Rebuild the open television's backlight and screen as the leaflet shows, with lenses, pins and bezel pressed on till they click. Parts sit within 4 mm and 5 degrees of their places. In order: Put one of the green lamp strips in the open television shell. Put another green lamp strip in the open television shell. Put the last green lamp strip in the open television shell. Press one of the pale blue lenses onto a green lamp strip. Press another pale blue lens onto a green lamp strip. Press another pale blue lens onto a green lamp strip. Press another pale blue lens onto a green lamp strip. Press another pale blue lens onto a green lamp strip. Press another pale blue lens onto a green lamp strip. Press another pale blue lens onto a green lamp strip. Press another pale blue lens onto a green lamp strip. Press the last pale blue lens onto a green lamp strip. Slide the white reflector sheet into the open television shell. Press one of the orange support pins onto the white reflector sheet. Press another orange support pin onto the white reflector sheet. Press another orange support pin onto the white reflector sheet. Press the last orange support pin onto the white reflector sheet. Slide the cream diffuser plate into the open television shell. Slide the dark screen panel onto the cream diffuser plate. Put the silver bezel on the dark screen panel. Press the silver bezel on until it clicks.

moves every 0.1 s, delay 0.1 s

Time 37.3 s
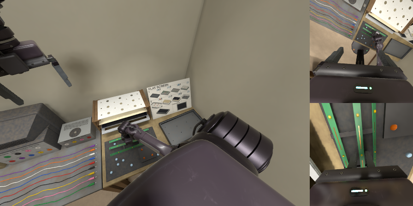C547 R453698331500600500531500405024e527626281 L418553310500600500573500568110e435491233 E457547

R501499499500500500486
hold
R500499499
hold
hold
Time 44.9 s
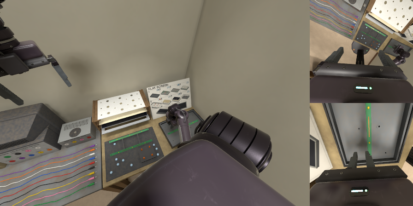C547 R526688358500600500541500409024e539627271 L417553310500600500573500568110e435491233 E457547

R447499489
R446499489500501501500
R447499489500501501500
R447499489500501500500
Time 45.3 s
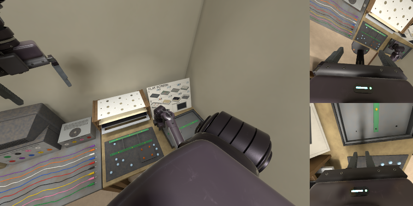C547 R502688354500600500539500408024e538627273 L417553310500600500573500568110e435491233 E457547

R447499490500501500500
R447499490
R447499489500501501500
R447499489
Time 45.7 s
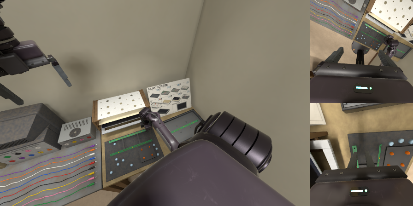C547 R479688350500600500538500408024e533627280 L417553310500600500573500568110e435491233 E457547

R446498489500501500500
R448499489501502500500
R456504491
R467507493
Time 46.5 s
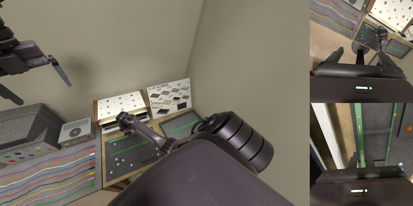C547 R450691344501600501536500407024e521623289 L418553310500600500573500568110e436491233 E457547

hold
hold
R500508499
R501515499499501500500
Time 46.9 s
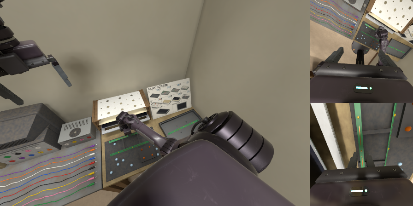C547 R449691345500600501536501407024e520623289 L418553310500600500573500568110e435491233 E457547

R502516499e495498501
R501514498
R501508498
hold
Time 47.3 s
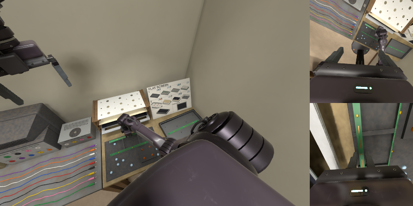C547 R450698344500600499535499406024e519622289 L418553310500600500573500568110e436491233 E457547

hold
R500499499501500500486
hold
hold
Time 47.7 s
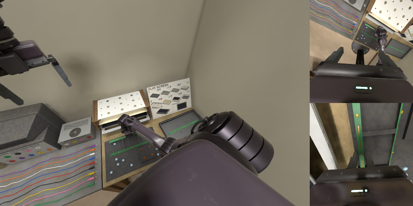C547 R450698344500600500535500406024e519622290 L418553310500600500573500568110e435491233 E457547

hold
hold
hold
R501499499500500500495
R501499499500500500504
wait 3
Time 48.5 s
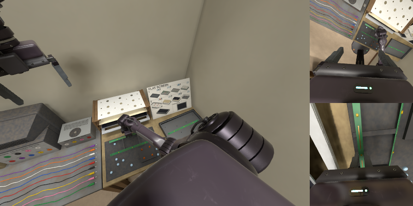C547 R450698344500600500535500406015e519623290 L418553310500600500573500568110e435491233 E457547

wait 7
R502481499
R507465499
R524469500500499500500
R541482500
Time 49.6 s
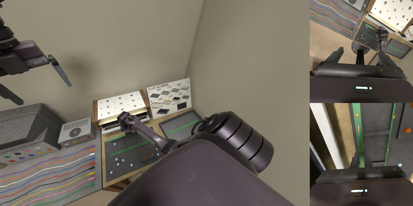C547 R455688345500600500536500407015e524624286 L418553310500600500573500568110e436491233 E457547

R550493501499499500500
R552498502
R553500502500499500500
R552500501
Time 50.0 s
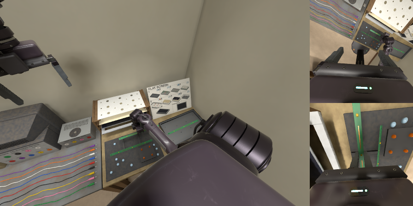C547 R477686346499600500537500407015e534627276 L418553310500600500573500568110e435491233 E457547

R552499501500499499500
R552499502
R552499501500499500500
R551499501
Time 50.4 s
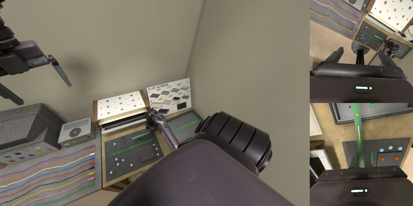C547 R500686347499600500538500408015e539627266 L418553310500600500573500568110e435491233 E457547

R552499502500499500500
R552499502
R552500501501499499500
R551499501501499499500
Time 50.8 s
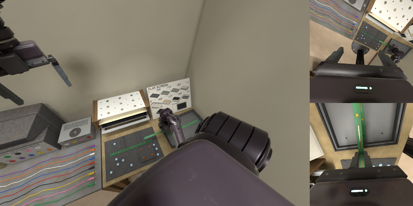C547 R523686348499600500540500408015e538627260 L417553310500600500573500568110e435491233 E457547

R552499502500499499500
R552499502500499500500
R552499502500499500500
R552499501
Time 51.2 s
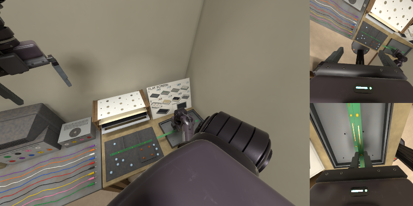C547 R546687349499600500541500409015e534627262 L417553310500600500573500568110e435491233 E457547

R552499502500499499500
R550500501
R540508500
R527515500501499500500
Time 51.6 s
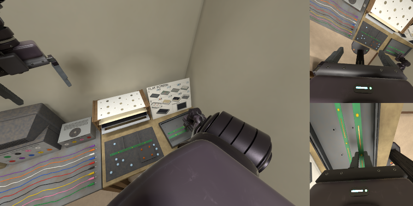C547 R567688350499600499542500409015e536627269 L417553310500600500573500568110e435491233 E457547

R514511500
hold
hold
hold
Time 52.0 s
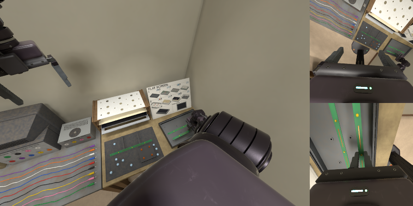C547 R570691351500600500543500410015e539627269 L417553310500600500573500568110e435491233 E457547

hold
hold
hold
hold
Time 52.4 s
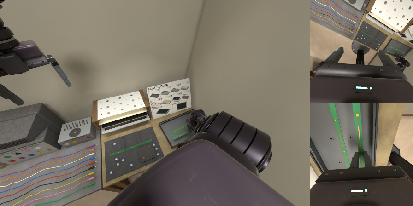C547 R570691351500600500543500410015e539627269 L417553310500600500573500568110e435491233 E457547

hold
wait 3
R499499498
hold
hold
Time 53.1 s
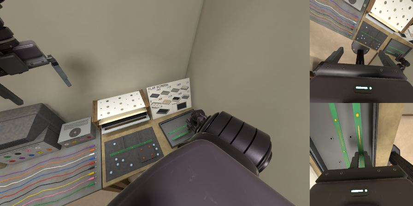C547 R570691350500600500543500410015e539627269 L417553310500600500573500568110e435491233 E457547

hold
R500509498
R500517498
R500517498
R500513499500500500500
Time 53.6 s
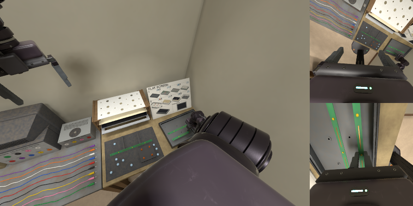C547 R570696350500600500543500410015e543627268 L417553310500600500573500568110e435491233 E457547

R501509498
R500505498
R499502499
hold
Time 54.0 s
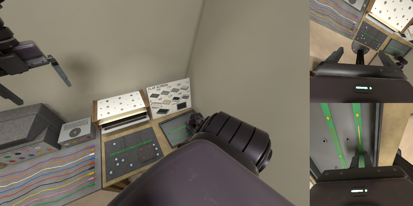C547 R570700350500600500543500410015e545627268 L417553310500600500573500568110e435491233 E457547

hold
R500499498500500500510
R500499498500500500509
hold
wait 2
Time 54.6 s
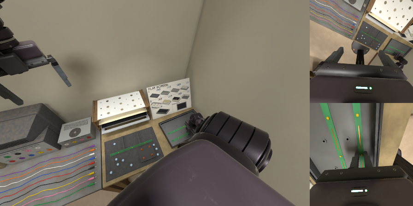C547 R570700350500600500543500409020e545627268 L417553310500600500573500568110e435491233 E457547

hold
R499496499
R497480499
R491465498
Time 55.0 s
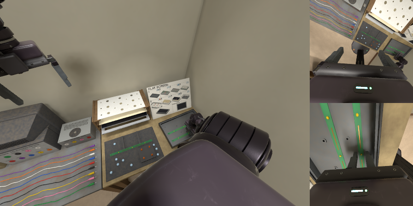C547 R569699350500600500543500410024e543627268 L417553310500600500573500568110e435491233 E457547

R473469495499500499500
R456482491498500498500
R448491489498501498500
R447495490498501498500
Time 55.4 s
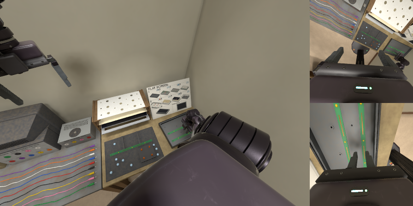C547 R556688348502600498542498409024e537627262 L417553310500600500573500568110e435491233 E457547

R446497491498500499500
R446498490498500499500
R446498490498501499500
R446497490498501498500
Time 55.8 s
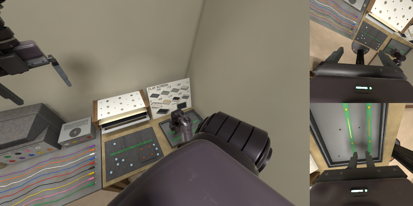C547 R532687344505600495542494409024e539626259 L417553310500600500573500568110e435491233 E457547

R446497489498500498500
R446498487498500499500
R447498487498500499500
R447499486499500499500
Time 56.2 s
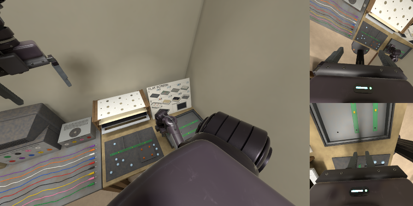C547 R508686339508599492541490409024e540627263 L417553310500600500573500568110e435491233 E457547

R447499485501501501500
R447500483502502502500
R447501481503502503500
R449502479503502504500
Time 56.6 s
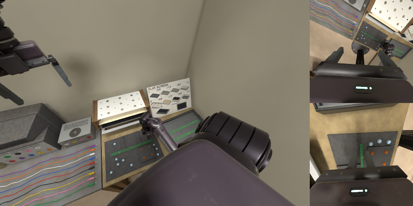C547 R484686333507600494539491408024e538627268 L418553310500600500573500568110e435491233 E457547

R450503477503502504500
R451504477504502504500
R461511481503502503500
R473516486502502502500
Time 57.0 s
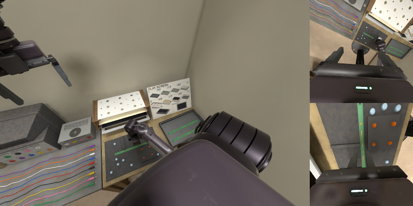C547 R463689324502600499537498407024e536627274 L418553310500600500573500568110e435491233 E457547

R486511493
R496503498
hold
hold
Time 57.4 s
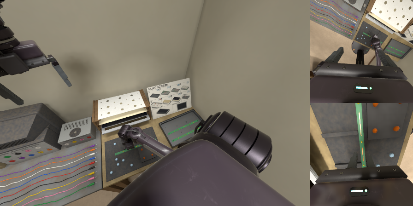C547 R458693321501600500535500406024e535627276 L418553310500600500573500568110e436491233 E457547

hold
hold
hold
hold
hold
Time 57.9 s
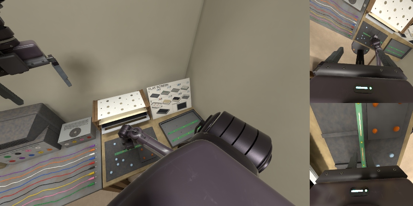C547 R458693321501600500535500406024e535627275 L418553310500600500573500568110e435491233 E457547

R509505501
R517510502500500501500
R516513501
R510513500
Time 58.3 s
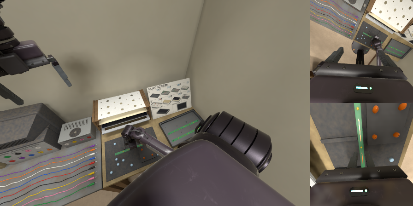C547 R463697322500600500535500406024e538627274 L418553310500600500573500568110e435491233 E457547

R505512500
R501509500
R500504499
R500501499
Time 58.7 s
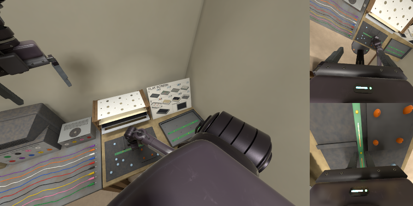C547 R464701322500600500535500406024e539627275 L417553310500600500573500568110e435491233 E457547

hold
R500500499500500500486
hold
hold
hold
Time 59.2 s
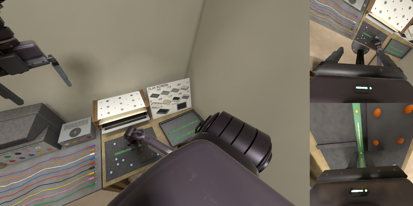C547 R464701323500600500535500406024e538627275 L417553310500600500573500568110e435491233 E457547

hold
R501500498
hold
R501500498500500500495
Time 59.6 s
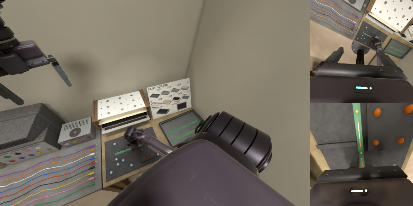C547 R464701322500600500535500406015e539627275 L418553310500600500573500568110e435491233 E457547

R500500499500500500504
hold
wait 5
R500481499
R503464501
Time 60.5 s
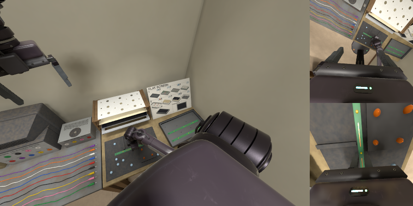C547 R464698322500600500535500406015e539627274 L417553310500600500573500568110e435491233 E457547

R515464508
R529475516
R539487523500499500500
R544495526500498500500
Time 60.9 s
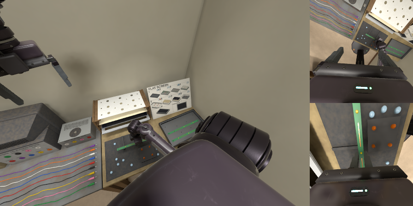C547 R475687329499600500536500407015e541627268 L418553310500600500573500568110e435491233 E457547

R545499528
R545500528501499499500
R544499527
R544499527500499499500
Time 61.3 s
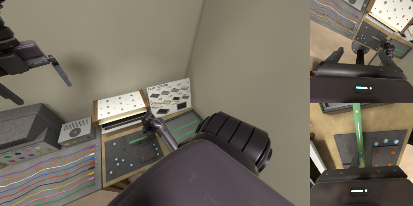C547 R495687342500600500537500407015e540627265 L417553310500600500573500568110e435491233 E457547

R544499527500499500500
R544499527501499500500
R544499526
R544498527500499499500
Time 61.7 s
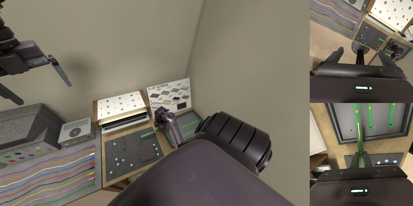C547 R514687354500600500539500408015e538627269 L417553310500600500573500568110e435491233 E457547

R545499527500499500500
R545499527501499500500e503499521
R544498527501499499500e506498523
R544498527500499499500
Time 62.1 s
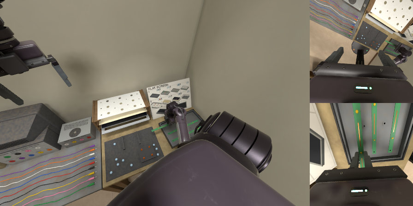C547 R534687366500600500540500409015e538627278 L417553310500600500573500568110e435491233 E457547

R545498527
R543500525501499500500
R534508520
R523515513
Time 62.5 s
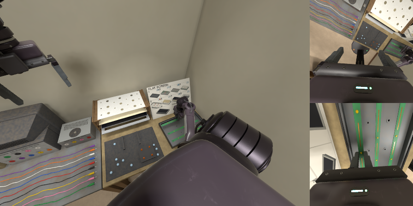C547 R552689378499600500542500409015e544625290 L417553310500600500573500568110e435491233 E457547

R511511505500499499500
hold
hold
hold
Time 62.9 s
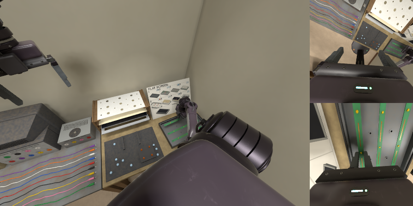C547 R554692379500600500543500410015e546624292 L417553310500600500573500568110e434491233 E457547

hold
R501499499
hold
hold
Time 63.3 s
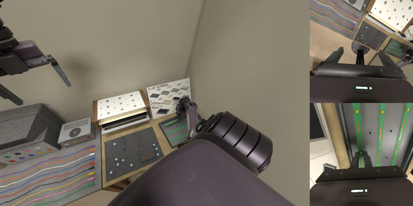C547 R555692379500600500543500410015e547624292 L417553310500600500573500568110e435491233 E457547

hold
hold
R500499498
hold
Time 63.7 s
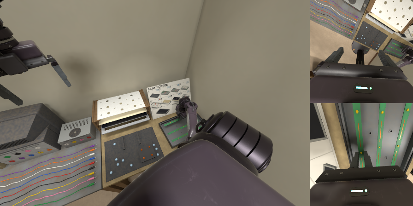C547 R555692379500600500543500410015e547624292 L417553310500600500573500568110e435491233 E457547

hold
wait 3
R499498498
hold
hold
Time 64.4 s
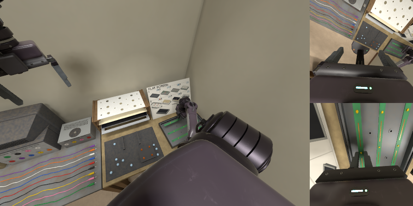C547 R554692379500600500543500410015e546624292 L417553310500600500573500568110e435491233 E457547

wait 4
R500507499
R500516499501500500500
R501517498
R501513499
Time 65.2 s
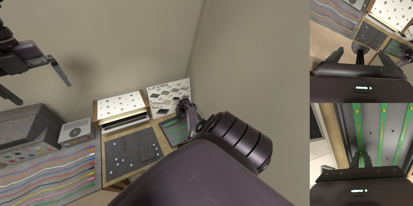C547 R555696379500600500543500410015e549623293 L417553310500600500573500568110e435491233 E457547

R500508499
R500504498
R500502498
hold
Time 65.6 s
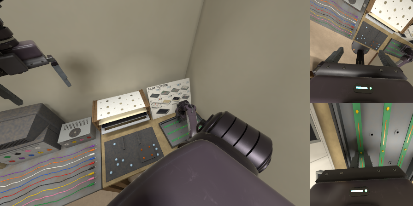C547 R555700379500600500543500410015e549623293 L417553310500600500573500568110e435491233 E457547

hold
hold
R500498499500500500510
R500498499500500500509
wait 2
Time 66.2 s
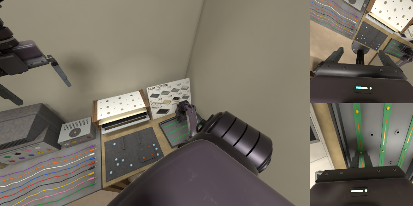C547 R555700379500600500543500410018e549623293 L417553310500600500573500568110e435491233 E457547

hold
hold
R499489498
R496471496
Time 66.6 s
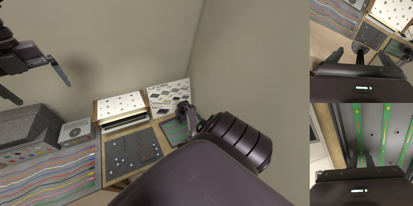C547 R554698379500600500543500410024e549623293 L417553310500600500573500568110e435491233 E457547

R486465489
R471474479499501499500
R461484471498502498500
R457490468498502498500
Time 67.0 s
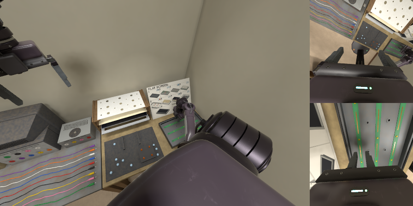C547 R544687372502600499541499409024e541626284 L417553310500600500573500568110e435491233 E457547

R456493468498502498500
R456494468498502498500
R456494468498501498500
R456495468498501498500
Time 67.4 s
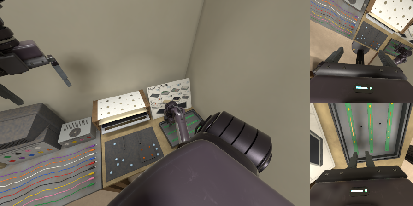C547 R524684358505600497539495408024e538627273 L417553310500600500573500568110e435491233 E457547

R457495467498502498500
R457496467498502498500
R457497467498501498500
R458498466498501499500
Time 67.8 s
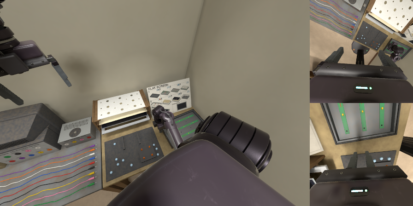C547 R505683344509599494536491407024e539627267 L417553310500600500573500568110e435491233 E457547

R458498466499501500500
R458499466501501501500
R458500466
R458501465501500502500
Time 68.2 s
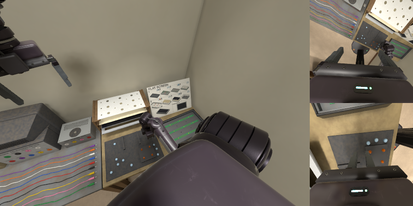C547 R486683330508599494535492407024e540627265 L418553310500600500573500568110e435491233 E457547

R458502465501500502500
R459503465501500502500
R459503465501500502500
R459503464501500502500
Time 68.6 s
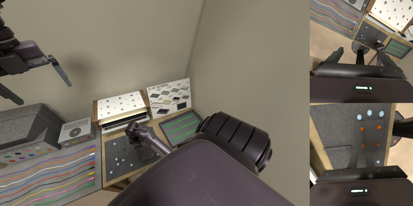C547 R468684314506600496535494407024e540627267 L417553310500600500573500568110e435491233 E457547

R460504464501500502500
R460504465501500503500
R459503464501500503500
R459503464501500502500
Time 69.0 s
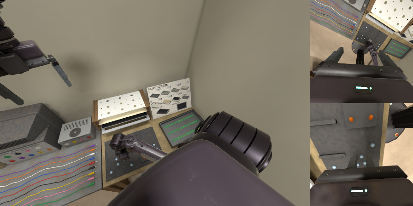C547 R450686299503600498535497406024e534627271 L417553310500600500573500568110e435491233 E457547

R460504464502500502500
R460505464
R466510470501500502500
R476519479
